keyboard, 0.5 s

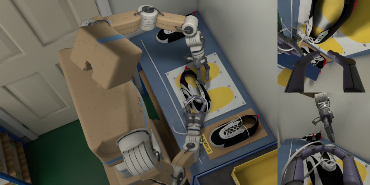R 93 1547 677, 13 -10 99, 99 -4 -13, 0, tips 0 -7 131, 0 4 131. L 143 1546 757, 22 83 -52, 51 35 78, 20, tips 0 18 146, 0 -18 146. Base. Camera 1660, -11 90 41, 99 12 0

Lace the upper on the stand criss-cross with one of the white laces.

R> a3 f18 w7 k2 q1 l6
